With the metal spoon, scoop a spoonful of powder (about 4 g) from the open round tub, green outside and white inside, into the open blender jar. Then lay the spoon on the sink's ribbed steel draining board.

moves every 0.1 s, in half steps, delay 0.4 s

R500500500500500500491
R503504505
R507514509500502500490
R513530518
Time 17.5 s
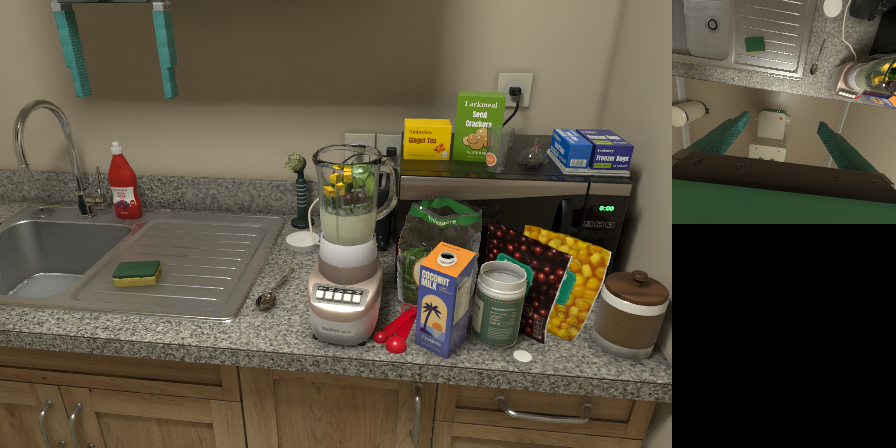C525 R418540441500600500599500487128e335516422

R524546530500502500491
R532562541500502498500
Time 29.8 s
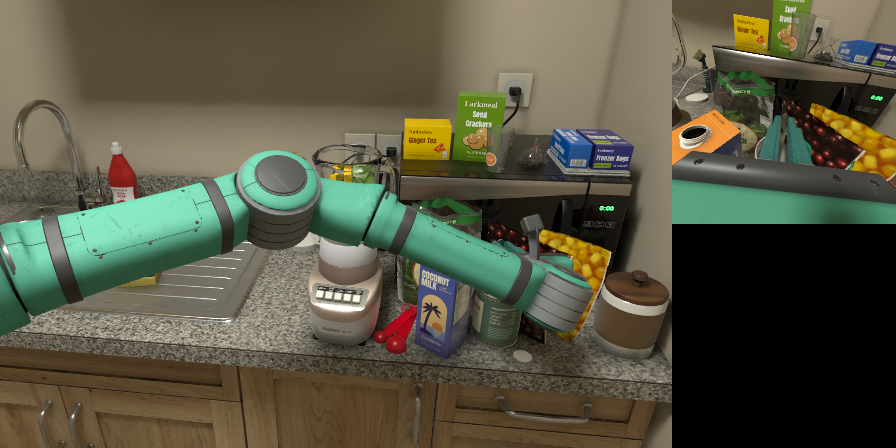C525 R572615457506528596600500493012e476566402

R503462521482506497500
R503458519484506498500e481466515
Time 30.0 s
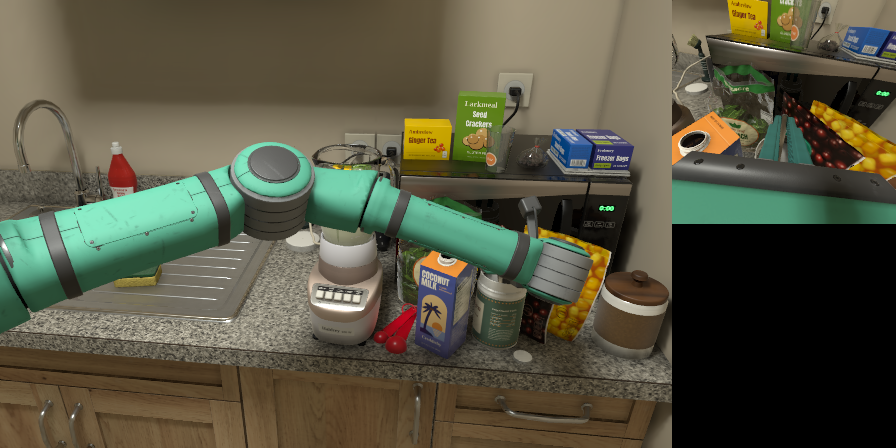C525 R572615458507540591600500493012e474564404

R503454521486506498500
R505452523486508498500
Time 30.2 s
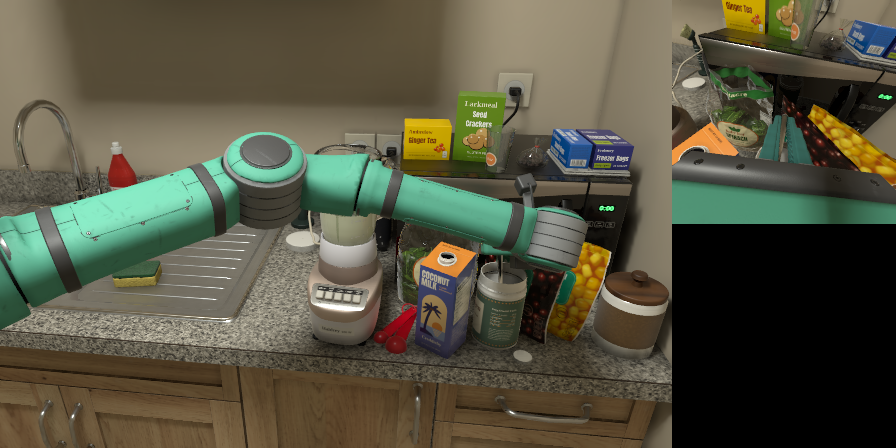C525 R572612461508549587600499491012e472562407

R506450527484508500500
R506450529482508501500
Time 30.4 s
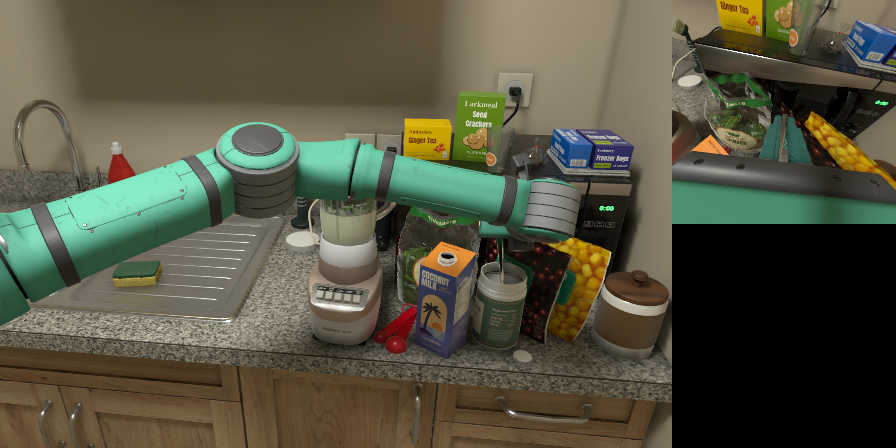C525 R573608463510554584599498489012e470559409

R507452531480506501500
R507456531480504501500
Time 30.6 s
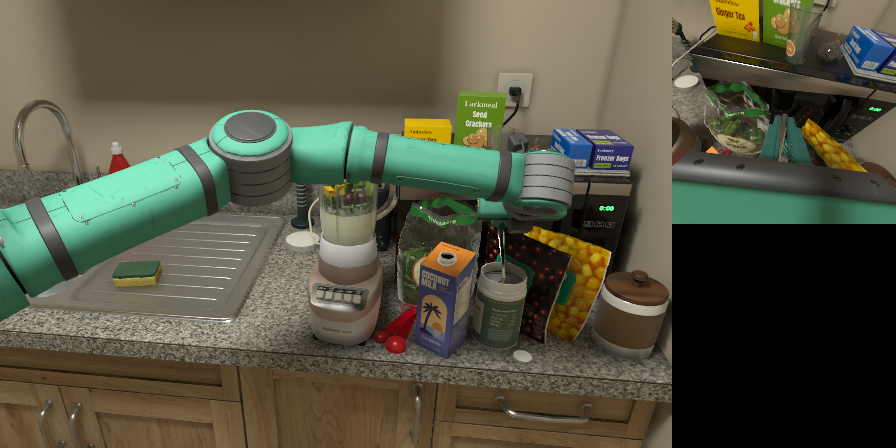C525 R573603465512558580599496487012e468555411

R507468521484504502500
R502480512492502501500
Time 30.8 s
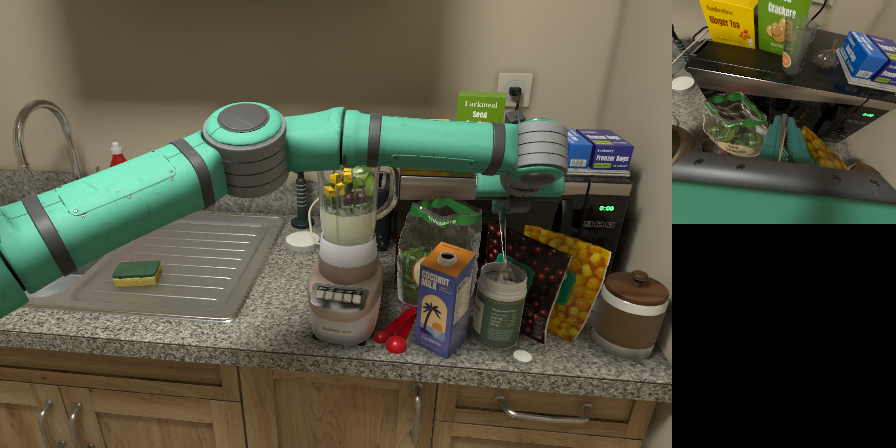C525 R574597468515563576599496484012e467552412

R501490506
R502496502500500500500
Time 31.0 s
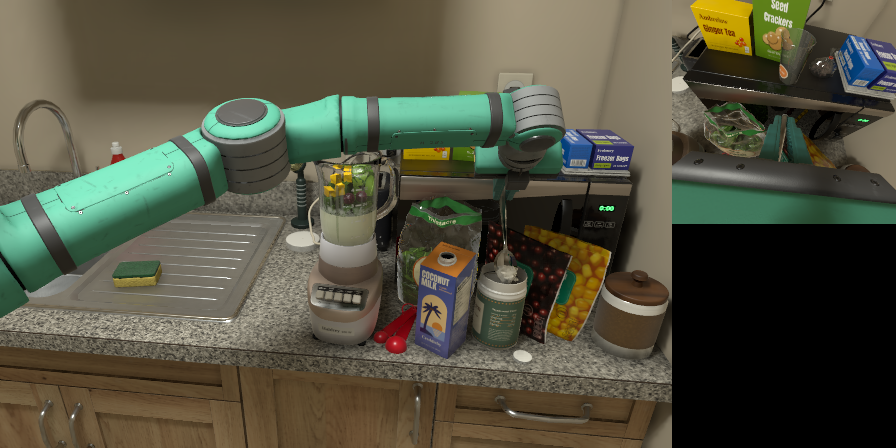C525 R575592471516570570598495483012e467551411

hold
hold
